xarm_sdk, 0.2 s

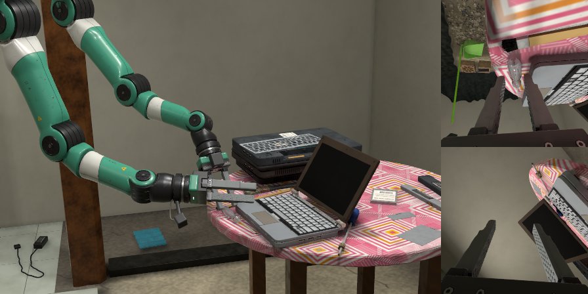R 553 -281 141, 99 8 -9, -12 72 -68, 60. L 476 -81 34, 34 -51 -78, 85 52 3, 30. Base. Camera 641 -1540 621, -12 95 -28, 99 11 -3
right.set_servo_cartesian([552.5, -281.4, 141.0, -97.3, 46.3, -90.6])
right.set_gripper_position(637)
left.set_servo_cartesian([475.8, -81.4, 33.6, 177.8, 38.2, 120.2])
left.set_gripper_position(316)
base.move(0.0, 0.0, 0.0)

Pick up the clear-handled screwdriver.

right.set_servo_cartesian([552.5, -281.5, 141.1, -97.4, 46.3, -90.6])
left.set_servo_cartesian([475.3, -81.0, 18.6, 177.2, 35.4, 119.9])
base.move(0.0, -0.3, 0.0)
